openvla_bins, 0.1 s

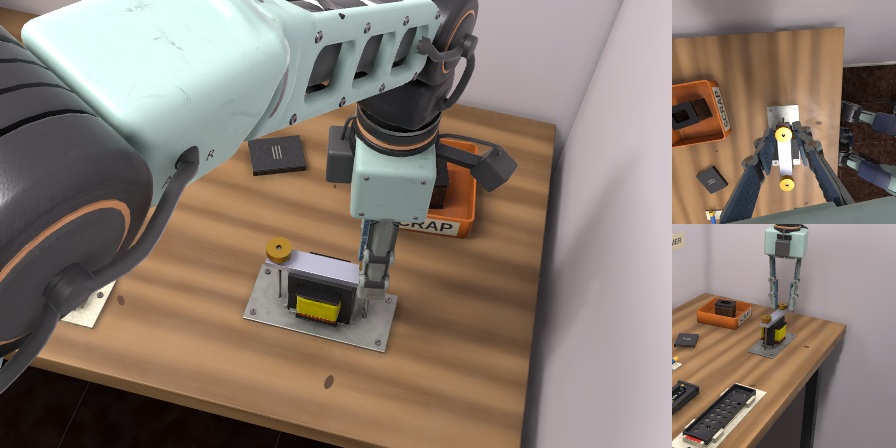R 35 37 765, -6 62 79, -4 79 -62, 31. Camera 727, 6 -61 -79

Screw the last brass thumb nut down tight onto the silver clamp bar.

128 128 128 129 118 114 36
